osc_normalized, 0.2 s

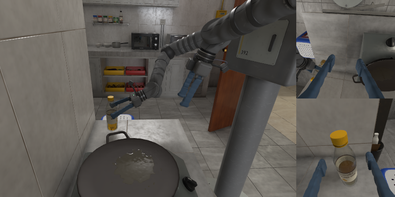R 651 -339 120, 90 -14 -42, -16 -99 0, 110. L 434 -8 303, 22 -21 -95, 43 90 -10, 60. Camera 810 494 569, -37 -83 -41, -92 39 3

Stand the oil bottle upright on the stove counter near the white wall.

[-0.204, 0.037, 0.101, 0.000, 0.000, 0.000, -0.77, 0.000, 0.000, 0.000, 0.000, 0.000, 0.000, 0.04]
